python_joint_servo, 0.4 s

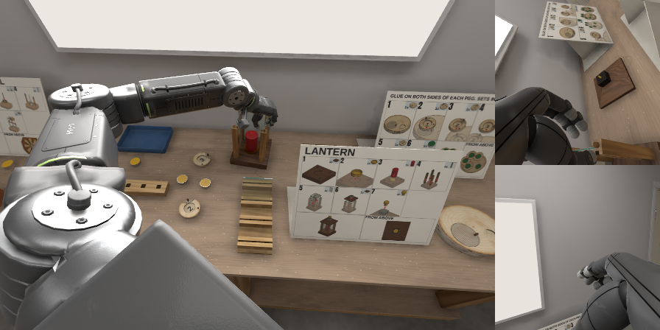R joints 113 59 -56 98 -91 71 -113, 509 -215 745, 37 69 -62, 92 -19 33, 81, tips 13 -10 103, 18 89 104, 3 89 105, -11 90 102, -24 88 86. L joints 58 68 -67 97 65 -44 -5, 571 353 231, 17 21 -96, -84 54 -3, 22, tips 13 -22 104, 20 -56 105, 5 -57 105, -8 -33 56, -18 -33 50. Torso joints 941. Base. Head 39 51. Camera 114 48 706, 49 39 -78, 62 -78 0
right.servo_j([1.971, 1.031, -0.982, 1.703, -1.582, 1.233, -1.973])
right.gripper.move(0.081)
right.move_thumb(0.013, -0.010, 0.103)
right.move_index(0.018, 0.089, 0.104)
right.move_middle(0.003, 0.089, 0.105)
right.move_ring(-0.011, 0.090, 0.102)
right.move_little(-0.024, 0.088, 0.086)
left.servo_j([1.008, 1.195, -1.168, 1.699, 1.140, -0.769, -0.088])
left.gripper.move(0.022)
left.move_thumb(0.013, -0.022, 0.104)
left.move_index(0.020, -0.056, 0.105)
left.move_middle(0.005, -0.057, 0.105)
left.move_ring(-0.008, -0.033, 0.056)
left.move_little(-0.018, -0.033, 0.050)
torso.move(0.941)
base.move(0.000, 0.000, 0.000)
head.move(0.675, 0.886)

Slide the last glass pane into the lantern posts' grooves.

left.servo_j([0.969, 1.244, -1.131, 1.892, 0.936, -0.929, 0.450])
left.move_thumb(0.013, -0.023, 0.105)
left.move_index(0.020, -0.057, 0.105)
head.move(0.676, 0.886)
